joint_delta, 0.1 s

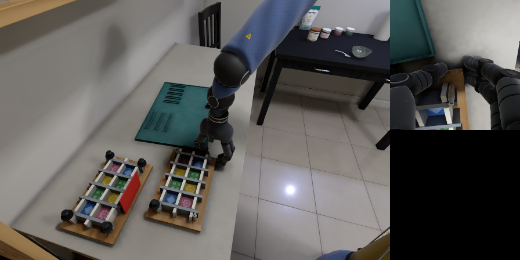R joints 32 127 -82 114 -40 13 -16, 164 -863 22, -1 1 -100, -20 98 1, 27, tips 0 -25 176, 15 24 178, -15 26 178. Torso joints 623. Base. Camera 599 -642 623, -58 -41 -70, -60 80 3

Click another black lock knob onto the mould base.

R496491518498495498505502t500497500i500500500m500498500 B500500500
